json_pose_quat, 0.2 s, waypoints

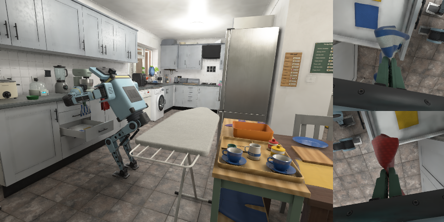R 443 -171 916, 0 1 -100, 100 1 0, 4. L 445 167 833, 0 0 -100, -100 1 0, 4. Base. Camera -1179 1686 1207, 36 -91 -20, -93 -37 3
{"right": {"position": [0.443, -0.171, 0.916], "rotation": [0.004, -0.704, -0.710, -0.002], "gripper": 0.004}, "left": {"position": [0.445, 0.167, 0.833], "rotation": [0.000, 0.703, -0.712, 0.003], "gripper": 0.004}, "base": [0.000, 0.000, 0.000]}

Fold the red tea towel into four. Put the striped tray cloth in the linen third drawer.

{"right": {"position": [0.445, -0.171, 0.891], "rotation": [0.004, -0.639, -0.769, -0.002], "gripper": 0.000}, "left": {"position": [0.447, 0.174, 0.806], "rotation": [0.000, 0.638, -0.770, 0.003], "gripper": 0.005}}
